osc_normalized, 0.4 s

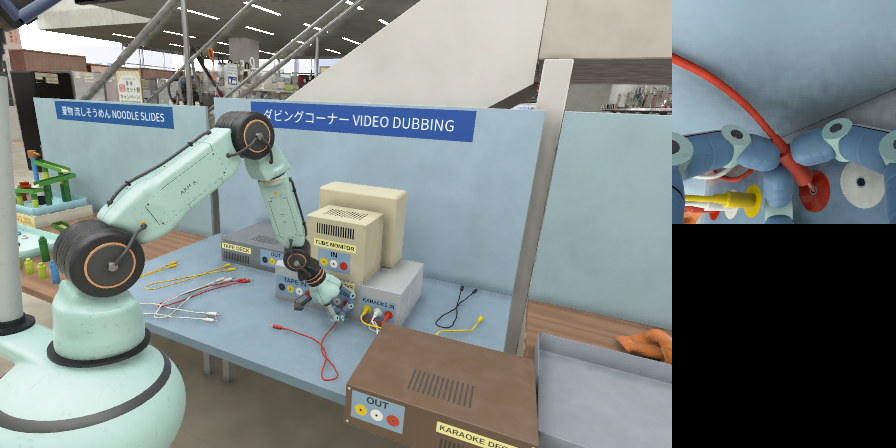R 529 -244 25, 42 -40 -81, 90 30 32, 7, tips 0 -11 131, 14 6 132, -8 1 130. Base. Camera -439 -662 622, 86 41 -29, 44 -90 4

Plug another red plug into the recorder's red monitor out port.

[0.002, 0.003, 0.049, 0.043, -0.238, 0.189, 1.00, 0.000, 0.000, 0.000, 0.000, 0.000, 0.000, 0.000, 0.000, 0.000, 0.000, 0.000, 0.000]
